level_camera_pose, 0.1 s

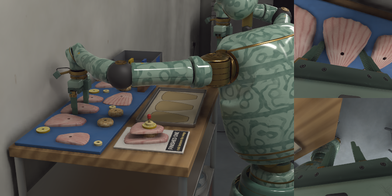R 348 454 2026, 0 100 0, 51 0 86, 44. L -268 577 1595, 0 100 0, 26 0 97, 99. Base. Camera 601, 0 32 95, 100 1 0
R587613757500600500551500586044 L433644649500600500526500597099 B500500500

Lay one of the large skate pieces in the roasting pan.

R587614757 L433644649500600500526500597095
